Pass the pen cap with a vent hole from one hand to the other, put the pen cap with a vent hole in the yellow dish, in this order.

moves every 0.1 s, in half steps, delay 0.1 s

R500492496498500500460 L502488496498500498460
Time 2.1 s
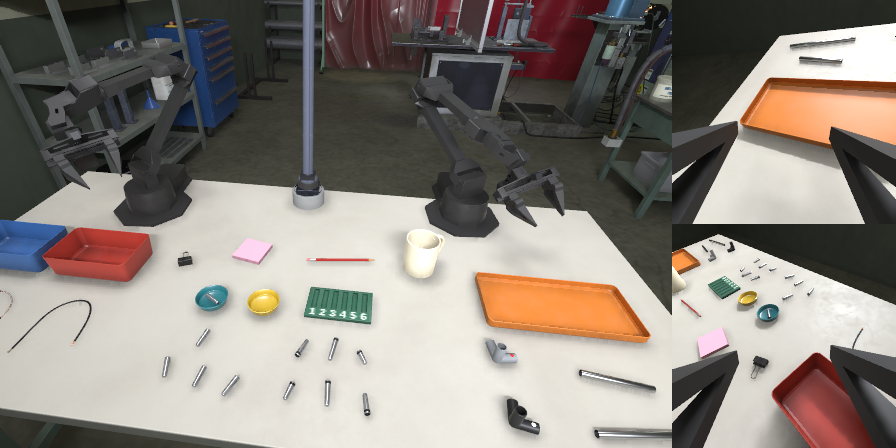C536 R378597424564554446431509428066 L629615419537551422408531477066

R501492494498498500460 L493486495496504496500
R507492491500496500460 L479480494495512493500
R515494486504490500500 L459478491495524489500
R520496482506486501500 L440480489496534484500
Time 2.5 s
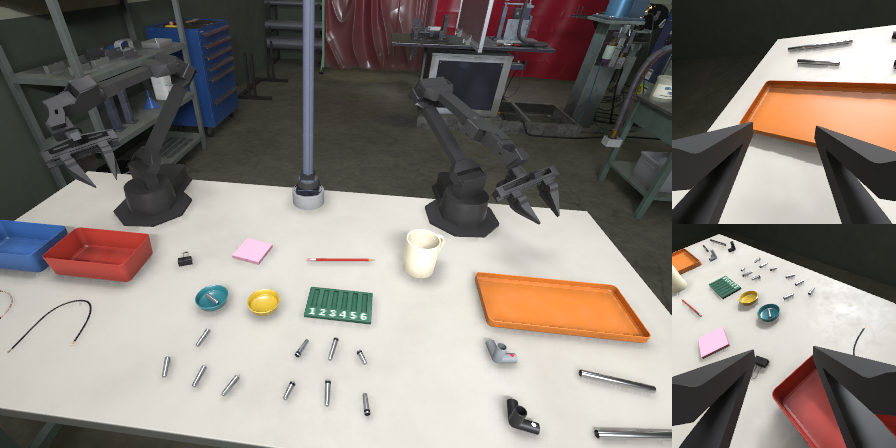C536 R378597424565555447432510428037 L627614419535550421408533480040

R526500477510482501500 L426482486496542482500
R527504475510482501500 L420478487496546482500
R531508474512480503500 L420476485498548482500
R533510474513480505500 L422474485500546484500
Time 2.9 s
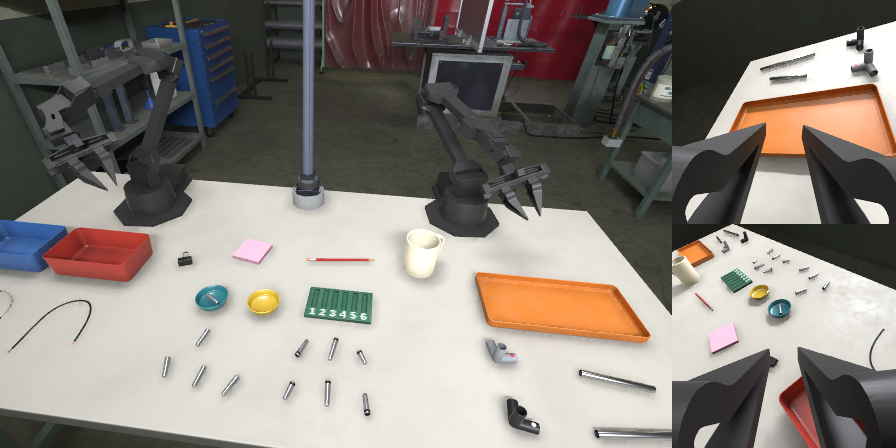C536 R382599421569558457439515422020 L616611417521546414409541500026

R537510472513480507500 L422472483500546486500
R539510469513482507500 L421472481502548486500
R543510467511482509500 L422474483504548485500
R545512467511484511500 L422474485506546485500
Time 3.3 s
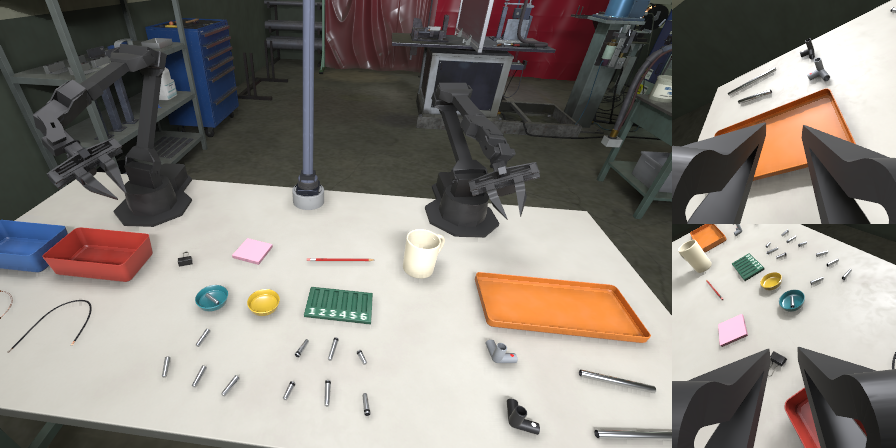C536 R388602418571563470447521418020 L603610415502548412416548525026

R548514464510484515500 L422472487505546487500
R550516462508486517500 L420472485504548485500
R554518460506486519500 L422472483504546485500
R557520457504488520500 L420470483504546485500
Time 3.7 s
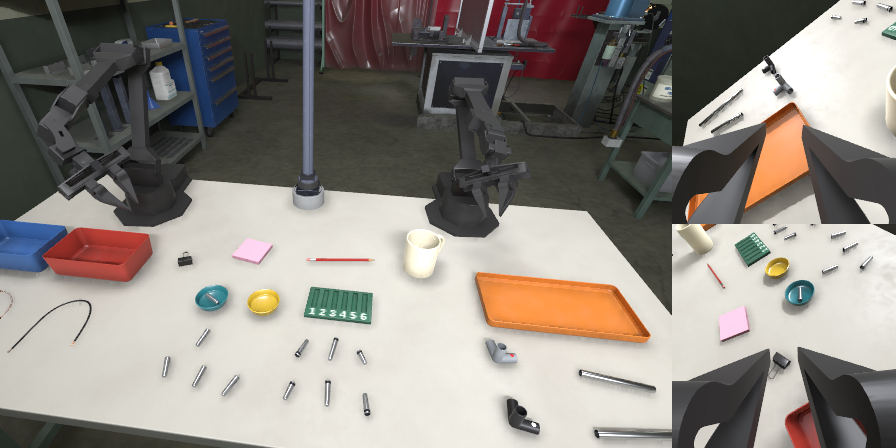C536 R396607414568571481452524416020 L591609413484554417430553548026

R559520455502490520500 L416470485504546485500
R561520455500494520500 L414472486504546485500
R561518453496496521500 L414472484504546485500
R559518453494496519500 L411470482504546483500
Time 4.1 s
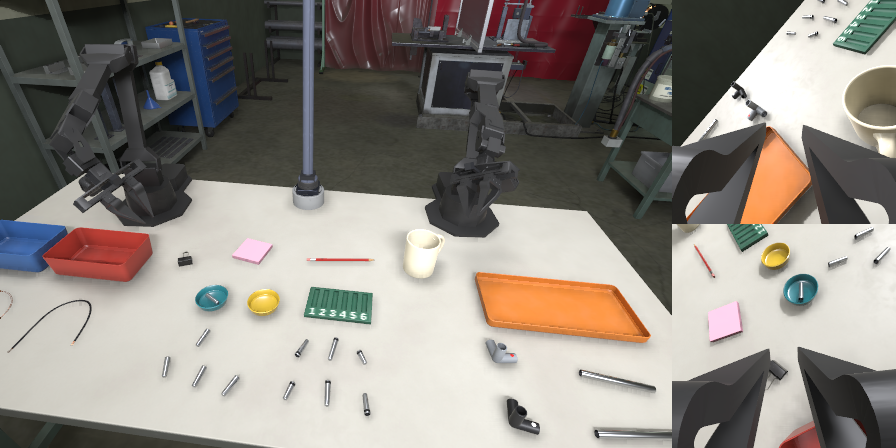C536 R405612408561579488453523415020 L578607412469560426449555566026

R559518453492498519500 L411470482502544484500
R559518453492500517500 L407470482500546484500
R561516453490500515500 L405472483498546484500
R563516455489500513500 L403470483498546484500
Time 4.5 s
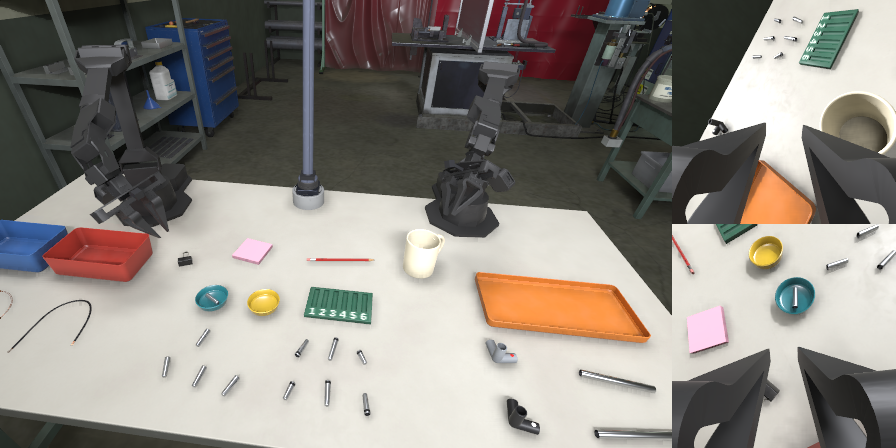C536 R413617402552585487451517414020 L565605410458566438473557578026

R563514453487502512500 L399470483498546486500
R565514452487504512500 L396466486496546486500
R565514450487504510500 L393466484494546487500
R563516451487502508500 L391464482492546487500
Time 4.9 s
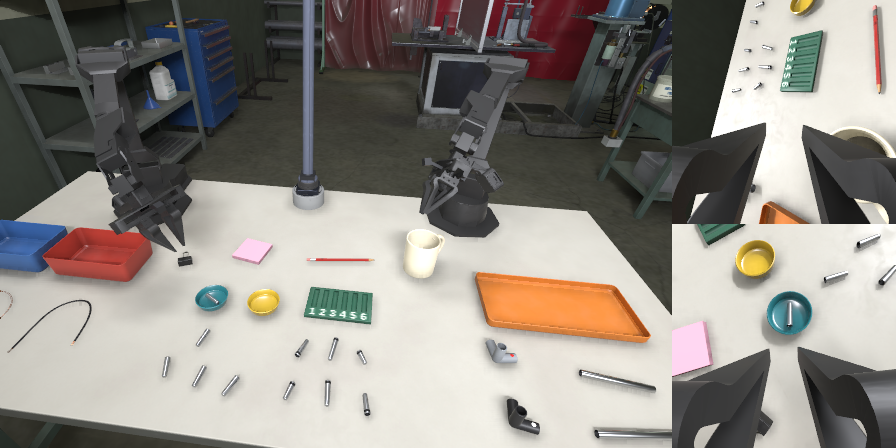C536 R422622396545588483449510415020 L550603408450571450499557582026

R561520451487502508500 L387464483492548487500
R559524453487502506500 L385464483491548489500
R557530457489504505500 L382464485489546491500
R554536464491504505500 L380464486487546491500
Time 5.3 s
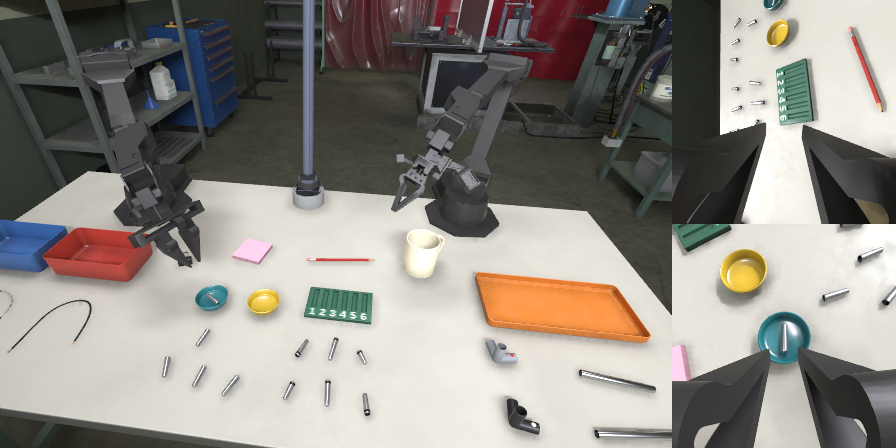C536 R431628390540589479447504415020 L533600405445575462526558577026

R543540471494502505500 L384464485487544493500
R532540478498502504500 L392464486487540495500
R520532482500500504500 L410466488488532497500
R515520486 L433468492490522501500
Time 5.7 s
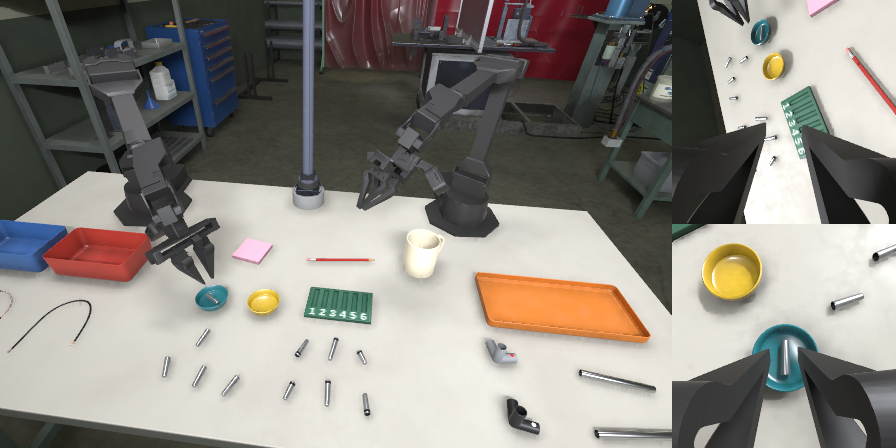C536 R436637387536591478445501416020 L516598403442576472546560565026

R513504488498500500500 L455472493492514503500
L473476495494508503500
R513486490
hold
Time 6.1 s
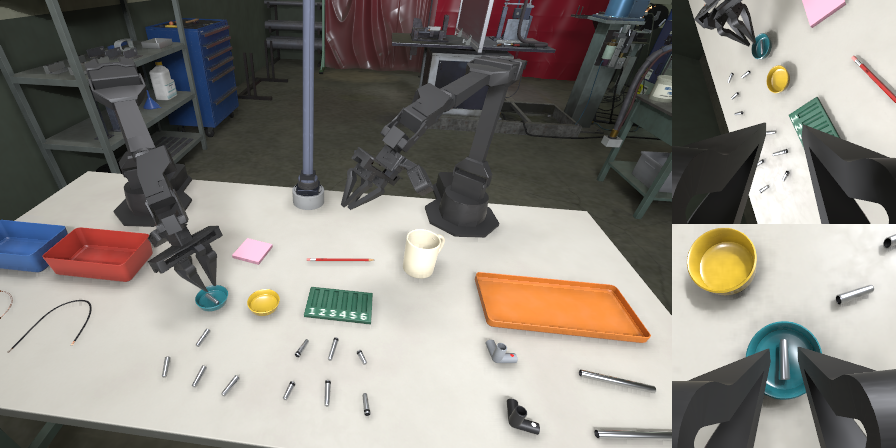C536 R436641387534592479445502417020 L510597402441576475552560561026

R511484491
R507488495494500497500
R502492502492500497500
R497506506490502497500
R495522509488502499500
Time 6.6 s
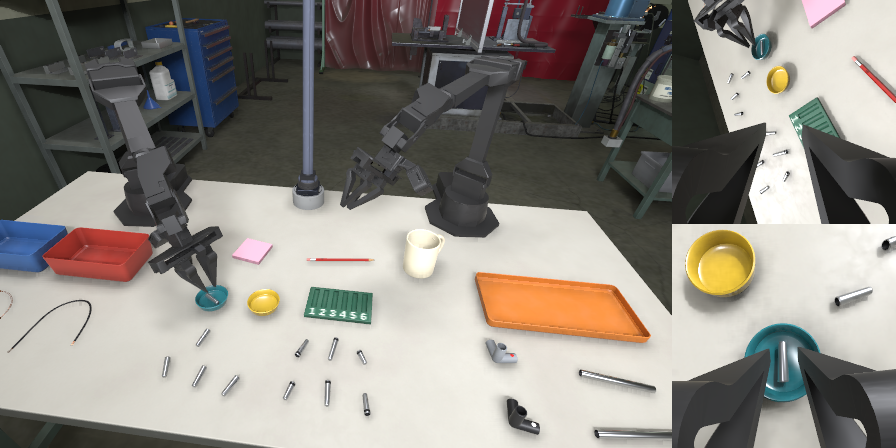C536 R436641386534592478444501417020 L510597402441577475552560561026

R498526504
R502528502
R504526500496498500500
R506518499
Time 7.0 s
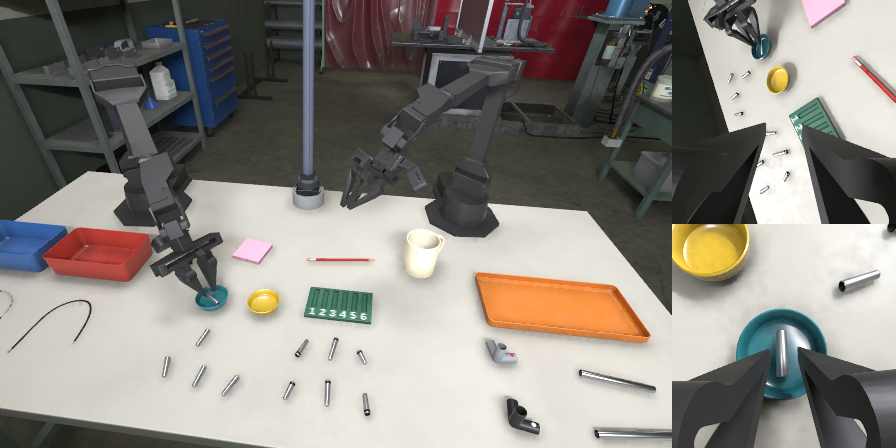C536 R435646387533591474443497418020 L510597402441577475552560561026

hold
hold
hold
hold
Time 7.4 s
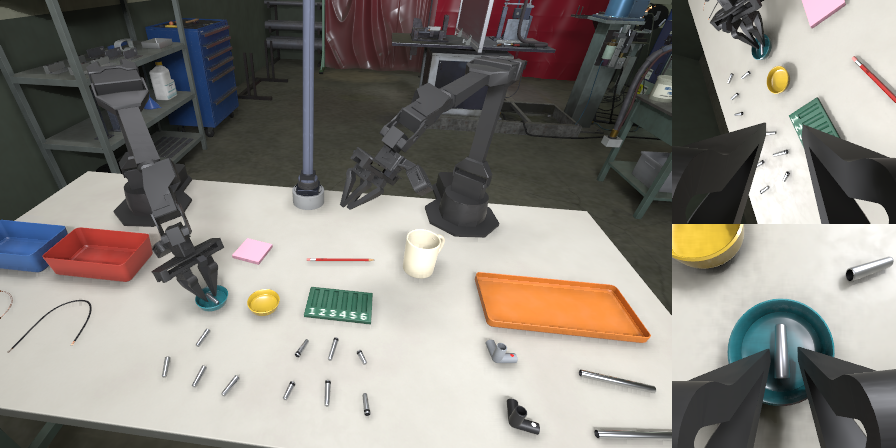C536 R434650387533591475443497418020 L510597402441576475552560561026

R508494499
R508496499
hold
hold
hold
